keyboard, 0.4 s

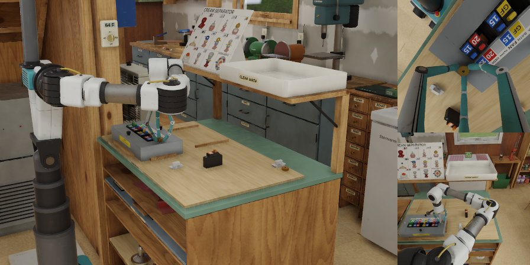R -167 599 1844, 0 100 0, 75 0 66, 23, tips 0 -19 198, 16 8 198, -15 9 199. Base. Camera 1558, 0 30 95, 100 1 0

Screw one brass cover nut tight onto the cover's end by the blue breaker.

> f1 e51 x15
